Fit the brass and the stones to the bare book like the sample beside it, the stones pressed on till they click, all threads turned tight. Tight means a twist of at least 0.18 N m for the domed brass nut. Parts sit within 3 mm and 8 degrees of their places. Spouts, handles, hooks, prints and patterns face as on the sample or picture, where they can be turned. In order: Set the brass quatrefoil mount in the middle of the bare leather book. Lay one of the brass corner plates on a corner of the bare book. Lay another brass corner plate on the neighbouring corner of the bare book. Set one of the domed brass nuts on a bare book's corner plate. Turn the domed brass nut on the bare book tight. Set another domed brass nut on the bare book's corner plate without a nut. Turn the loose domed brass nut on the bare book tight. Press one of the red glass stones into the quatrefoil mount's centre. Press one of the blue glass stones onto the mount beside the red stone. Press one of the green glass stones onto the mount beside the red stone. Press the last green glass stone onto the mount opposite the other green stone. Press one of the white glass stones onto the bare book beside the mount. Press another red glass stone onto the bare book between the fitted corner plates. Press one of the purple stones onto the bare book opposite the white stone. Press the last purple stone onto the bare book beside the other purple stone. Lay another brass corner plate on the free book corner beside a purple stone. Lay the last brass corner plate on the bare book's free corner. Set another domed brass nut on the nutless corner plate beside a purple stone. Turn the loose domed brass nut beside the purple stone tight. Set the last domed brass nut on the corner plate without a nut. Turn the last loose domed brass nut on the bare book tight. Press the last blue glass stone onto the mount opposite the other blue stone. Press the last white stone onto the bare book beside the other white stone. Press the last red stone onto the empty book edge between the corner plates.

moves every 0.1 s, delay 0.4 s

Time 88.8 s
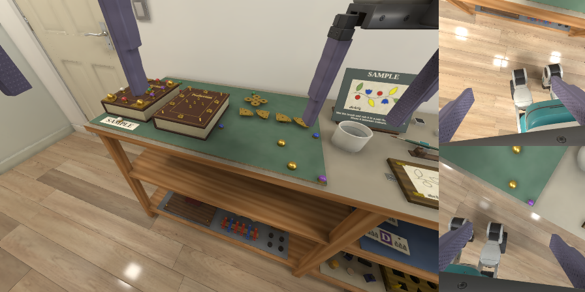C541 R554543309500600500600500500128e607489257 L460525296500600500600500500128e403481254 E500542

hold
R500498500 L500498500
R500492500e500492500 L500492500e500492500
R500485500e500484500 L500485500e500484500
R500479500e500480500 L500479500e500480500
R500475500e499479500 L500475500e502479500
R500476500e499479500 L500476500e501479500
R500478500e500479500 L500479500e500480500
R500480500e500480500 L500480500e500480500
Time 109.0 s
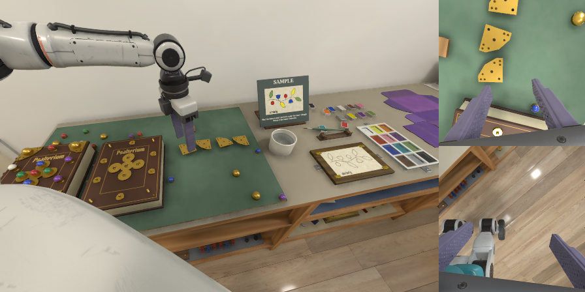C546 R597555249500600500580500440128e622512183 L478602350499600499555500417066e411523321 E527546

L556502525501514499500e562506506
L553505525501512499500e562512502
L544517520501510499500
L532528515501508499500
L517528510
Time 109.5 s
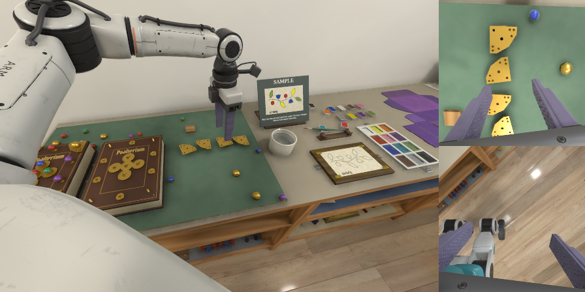C546 R597554249500600500580500440128e622512183 L510602363499600499532499405066e445523328 E527546

L506521506501502500500
L500511503
hold
hold
hold
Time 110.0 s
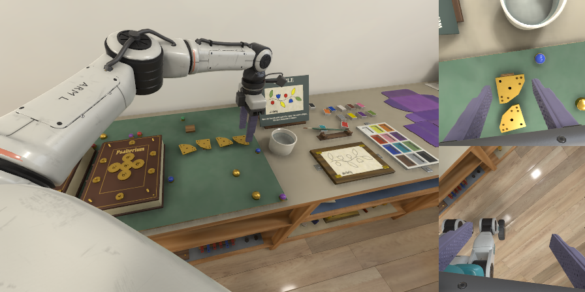C546 R597554249500600500580500440128e622512183 L525613369499600499521499402066e465534327 E527546

hold
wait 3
L500504500501500499500
L500509500
L500512500
L500512500
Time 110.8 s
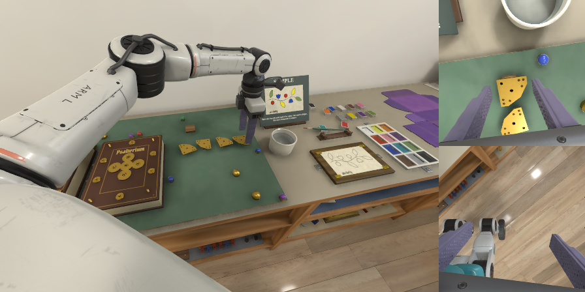C546 R597554249500600500580500440128e622512183 L525614370499600499520499402066e464534328 E527546

L501509500
L501505500
L500503500
hold
hold
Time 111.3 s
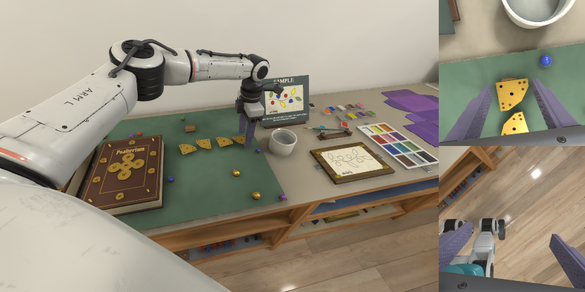C546 R597554249500600500580500440128e622512183 L525619370500600500520500402066e464537328 E527546

L500500500500500500460
L500500500500500500460
L500500500500500500460
hold
L500500500500500500460
L500500500500500500490
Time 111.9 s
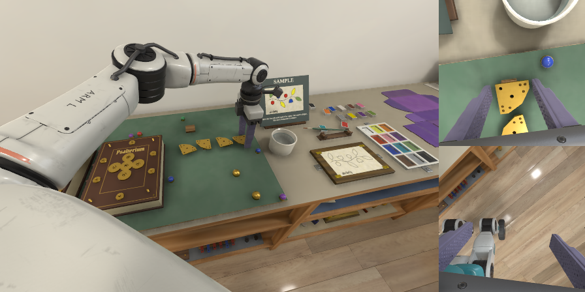C546 R597554249500600500580500440128e622512183 L525620370500600500520500402066e464537328 E527546

L500500500500500500490
L500500500500500500490
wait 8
L501500499
hold
hold
hold
L499491500
L496481499e494484500
L485468498e481476502
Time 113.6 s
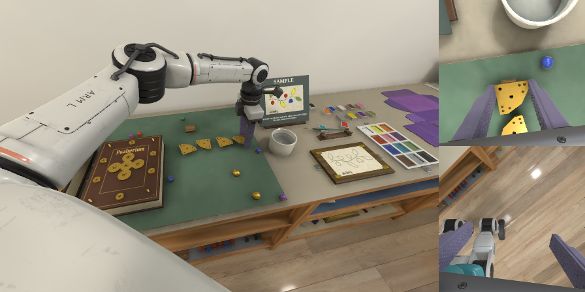C546 R597554249500600500580500440128e622512183 L525620369500600500520500402053e464537328 E527546

L472461496
L458465494
L448475492
L442487491e443488496
L440496490e443494492
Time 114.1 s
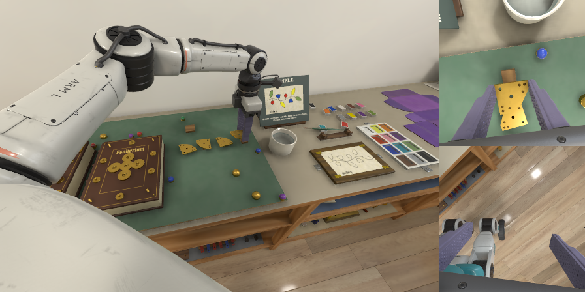C546 R597554249500600500580500440128e622512183 L518608369501600501520501402053e455529329 E527546

L439500490e444499488
L438501490
L439500490
L439500491
L439500491
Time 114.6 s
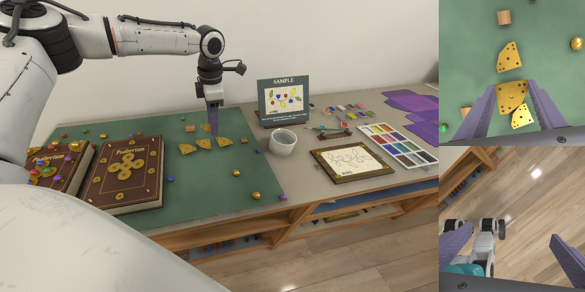C546 R597554249500600500580500440128e622512183 L491601364501600501520501402053e429523327 E527546

L442500491499499501500
L453502492e469508476
L465504494e479507482
L480506498
L492508499
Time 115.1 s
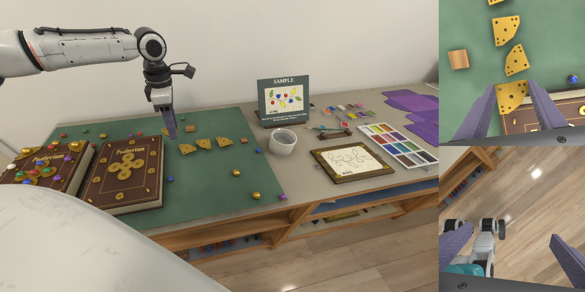C546 R597554249500600500580500440128e622512183 L454601358501600500521500402053e395529311 E527546

hold
hold
L501500501
hold
hold
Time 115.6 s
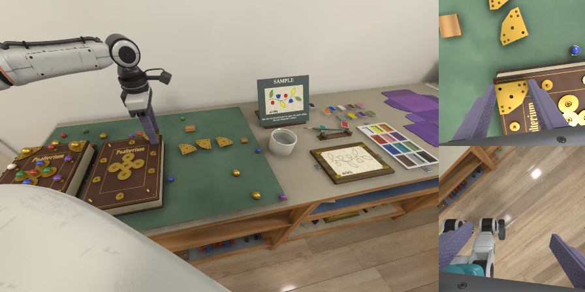C546 R597554249500600500580500440128e622512183 L444604356500600500521500402053e388532306 E527546

L500502500500501500500
L500504501500502500500
L500505501
L500505500
L500505500
L500505500
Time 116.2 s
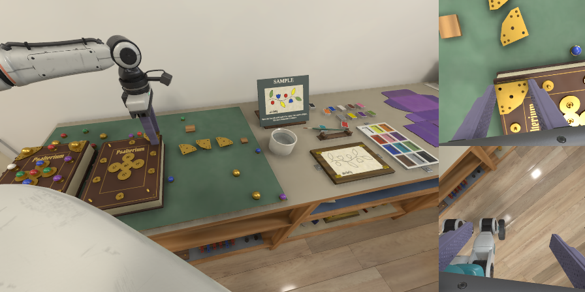C546 R597554249500600500580500440128e622512183 L444605357500600500520500402053e389532306 E527546

L500505500
L500504500
L500503500
hold
hold
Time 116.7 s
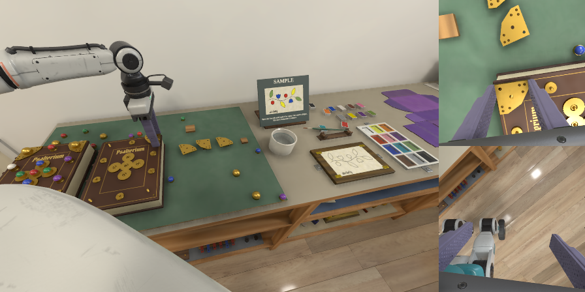C546 R597554249500600500580500440128e622512183 L444608357500600500519500402053e389533307 E527546

L500500500500500500500
hold
hold
hold
L500500500500500500510
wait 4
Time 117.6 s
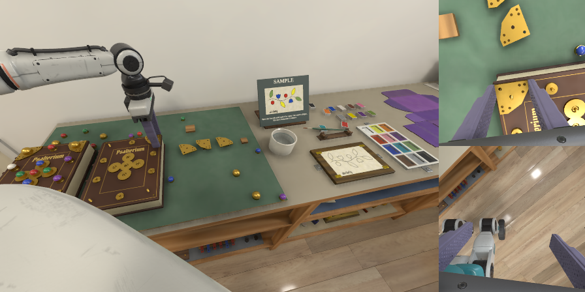C546 R597554249500600500580500440128e622512183 L444608357500600500519500402053e389533307 E527546

hold
L509495502
L522491504500498500500
L539491506500497500500
L553494509500496500503
L562497511500495500500e551484531
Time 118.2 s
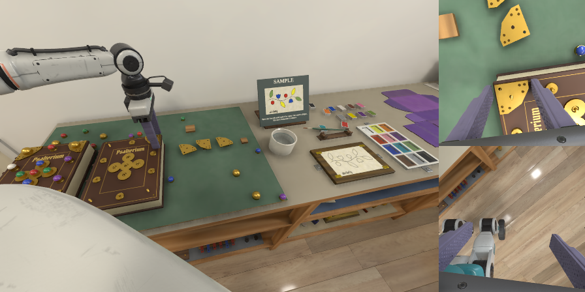C546 R597554249500600500580500440128e622512183 L446607357500600500520500402063e390532307 E527546

L565500512500494500500
L565500512500494500500
L563502511500495500500
L554509509501495499500
L542518507501496499500e540506508
